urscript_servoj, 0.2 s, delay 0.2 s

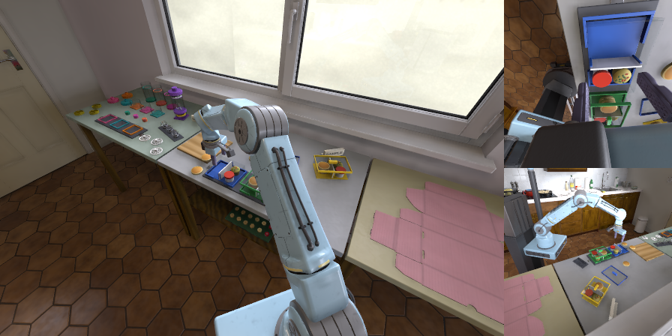R joints -2 47 14 71 -33 74 -52, 677 105 919, 0 0 -100, 75 -66 0, 65. Torso joints 467. Base. Head -18 42. Camera 19 159 1462, 71 -23 -67, -31 -95 0
servoj([-0.0363, 0.8289, 0.2517, 1.2408, -0.5734, 1.2964, -0.9095])
rq_move(25)
set_torso([0.467])
set_base([0.000, 0.000, 0.0000])
set_head([-0.3136, 0.7323])

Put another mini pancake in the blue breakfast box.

servoj([-0.1772, 1.0562, 0.2277, 0.7969, -0.6626, 1.5562, -1.0311])
